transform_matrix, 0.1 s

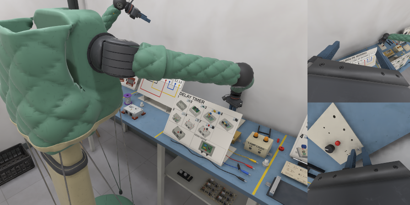R 945 -389 38, 0 0 -100, 38 92 0, 18. L 728 243 656, 74 -45 -51, -56 -82 -9, 110. Base. Camera -373 -815 840, 65 59 -49, 67 -74 -1
right matrix: -0.923 0.384 0.001 0.945 0.384 0.923 0.002 -0.389 0.000 0.002 -1.000 0.038; gripper: 0.018
left matrix: 0.374 -0.564 0.736 0.728 -0.353 -0.821 -0.450 0.243 0.858 -0.092 -0.506 0.656; gripper: 0.110
base: 0.000 0.000 0.000

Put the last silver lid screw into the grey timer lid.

right matrix: -0.923 0.384 0.003 0.946 0.384 0.923 0.001 -0.390 -0.002 0.002 -1.000 0.028
left matrix: 0.373 -0.564 0.737 0.728 -0.353 -0.821 -0.450 0.243 0.858 -0.092 -0.505 0.656
